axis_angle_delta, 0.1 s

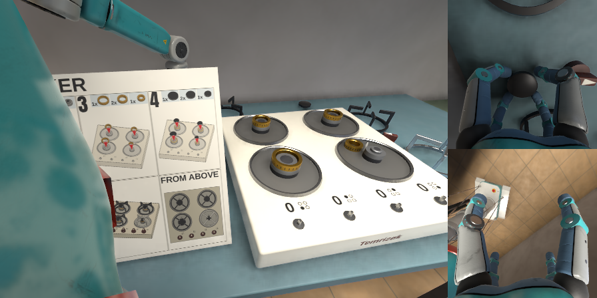R 304 -368 347, 1 1 -100, -49 -87 -1, 126, tips 0 -73 123, 72 0 123, 0 72 123, -72 0 123. L 398 644 13, 0 0 -100, 25 -97 0, 50, tips 0 32 122, 31 0 122, 0 -31 122, -31 0 122. Base. Head 52 38. Camera 130 68 340, 49 62 -61, 78 -62 0

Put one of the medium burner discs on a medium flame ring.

left position: 0.0 0.1 -0.2; rotation: 0.86 -0.38 -0.34 0.1; gripper: 4.9; thumb: 0.0 0.2 0.1; index: 0.3 0.0 0.1; middle: 0.0 -0.3 0.1; ring: -0.4 0.0 0.1
base: 0.0 0.0 0.0
head: -0.1 0.0
